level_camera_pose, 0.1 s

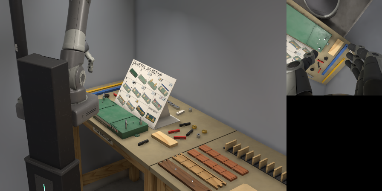R -365 795 2203, 0 100 -1, -92 1 39, 90, tips 0 -64 176, 30 50 178, 0 50 178, -30 50 178. Base. Camera 1053, 0 40 91, 100 0 0
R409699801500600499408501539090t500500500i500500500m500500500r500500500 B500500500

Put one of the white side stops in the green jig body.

R408702803500600500407500536069t500511500i500488500m500488500r500488500
